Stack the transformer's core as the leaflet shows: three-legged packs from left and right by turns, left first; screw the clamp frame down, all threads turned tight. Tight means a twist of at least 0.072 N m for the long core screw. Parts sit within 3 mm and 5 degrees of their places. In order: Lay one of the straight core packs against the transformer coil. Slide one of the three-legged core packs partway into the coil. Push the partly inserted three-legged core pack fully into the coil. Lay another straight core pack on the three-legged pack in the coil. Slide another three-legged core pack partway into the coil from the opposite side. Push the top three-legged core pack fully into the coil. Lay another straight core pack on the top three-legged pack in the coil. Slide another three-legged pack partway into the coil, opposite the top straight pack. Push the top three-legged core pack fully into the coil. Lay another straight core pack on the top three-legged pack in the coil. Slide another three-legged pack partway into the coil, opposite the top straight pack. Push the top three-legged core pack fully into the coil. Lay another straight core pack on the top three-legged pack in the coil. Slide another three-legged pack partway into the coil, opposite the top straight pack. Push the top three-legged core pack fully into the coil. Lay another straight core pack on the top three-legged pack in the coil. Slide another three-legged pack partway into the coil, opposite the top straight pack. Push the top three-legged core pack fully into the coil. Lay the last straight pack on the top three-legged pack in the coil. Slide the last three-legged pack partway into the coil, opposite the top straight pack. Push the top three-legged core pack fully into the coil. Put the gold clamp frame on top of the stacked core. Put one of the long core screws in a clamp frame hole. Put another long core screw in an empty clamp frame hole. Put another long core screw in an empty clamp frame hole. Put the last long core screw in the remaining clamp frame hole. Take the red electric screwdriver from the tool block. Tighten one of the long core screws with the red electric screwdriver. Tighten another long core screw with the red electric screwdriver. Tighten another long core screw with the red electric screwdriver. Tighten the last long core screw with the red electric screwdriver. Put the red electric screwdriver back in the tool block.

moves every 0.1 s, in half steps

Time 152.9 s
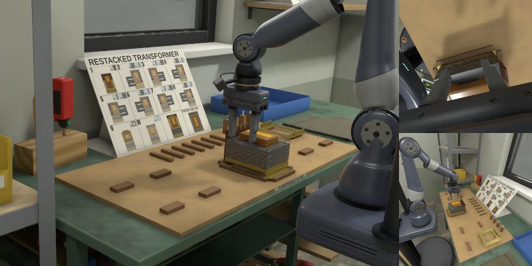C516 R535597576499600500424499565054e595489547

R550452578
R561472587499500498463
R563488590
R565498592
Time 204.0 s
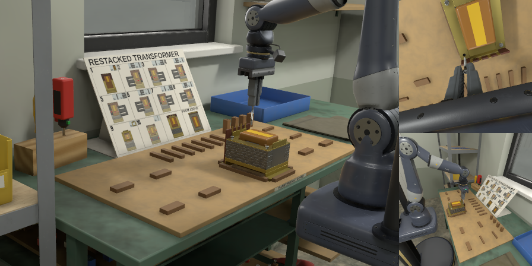C516 R543583603499600499435498424008e598488550

hold
hold
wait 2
R500500503
hold
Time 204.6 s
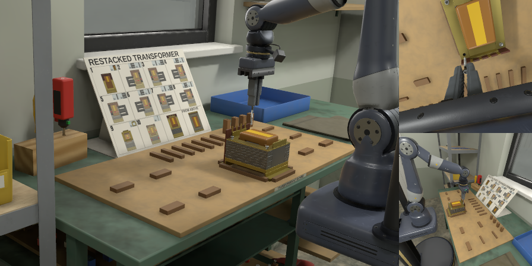C516 R543583604499600499435498424008e598488551

R501500502
hold
hold
R503518500
R506534500
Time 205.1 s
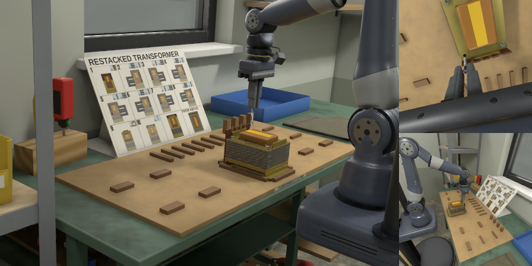C516 R543586604499600499435498424008e598489551

R504530502
R503520500
R500518500
R500518500
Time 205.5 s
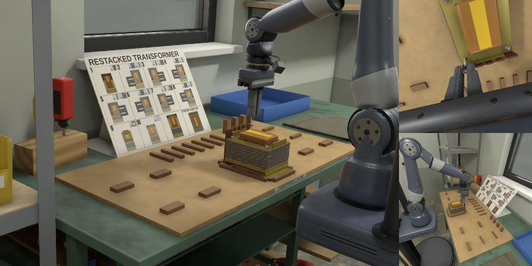C516 R543591604499600499435498424008e596489553

R502512499
hold
hold
hold
R501522502
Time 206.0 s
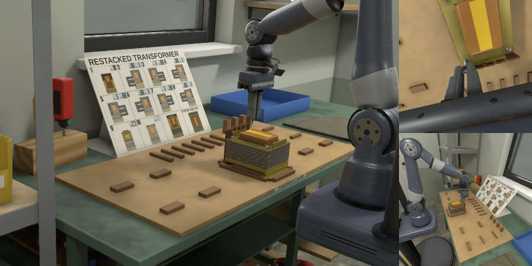C516 R544592604499600499435498424008e595489554

R501540502
R501534502
R502518499
R502508499
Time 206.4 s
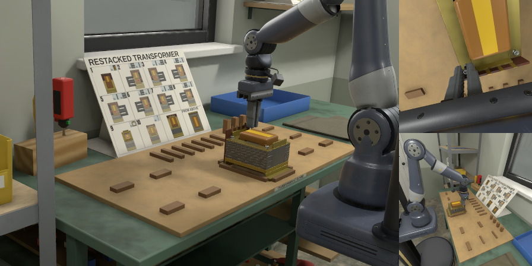C516 R544599604499600499436498424008e592490557

hold
hold
hold
R501498502498500501507
hold
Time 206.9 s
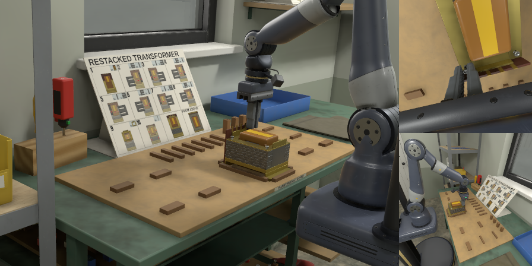C516 R544599604498600498436498424010e592490557

hold
R502500499
R502492499
R500478500
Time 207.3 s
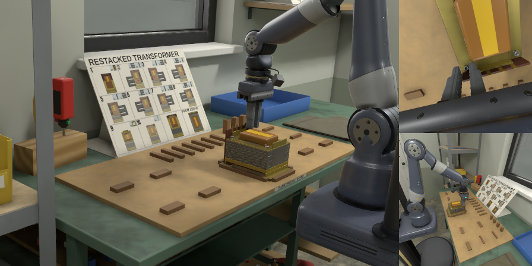C516 R544599604498600498436497424015e593490556

R500476500
hold
R503496500
hold
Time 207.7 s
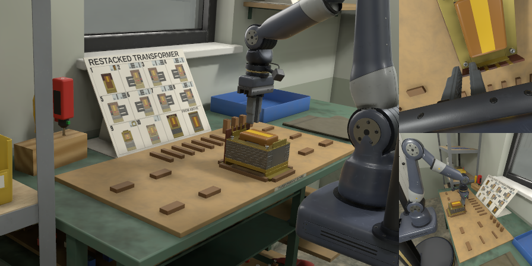C516 R544595604498600498436497424015e594490555

hold
R500496500
R500484500e500484500
R502466499e502466499
